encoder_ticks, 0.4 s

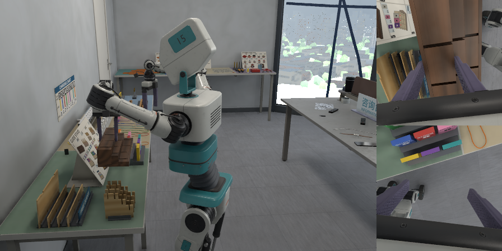R joints 129 60 -113 92 -71 101 -150, 451 -370 323, 0 0 -100, 0 -100 0, 128. L joints 123 29 -108 99 116 -85 0, 443 119 286, 2 2 -100, -90 -43 -2, 63. Torso joints 393. Base. Camera -471 1466 864, 33 -89 -31, -94 -34 0
3516,2733,765,3098,1241,3197,343,128,3444,2380,815,3174,3371,1078,2043,63,393,0,0,2048

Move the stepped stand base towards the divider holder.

3517,2736,765,3102,1241,3196,344,128,3344,2277,784,3128,3318,1173,2081,55,394,0,0,2048
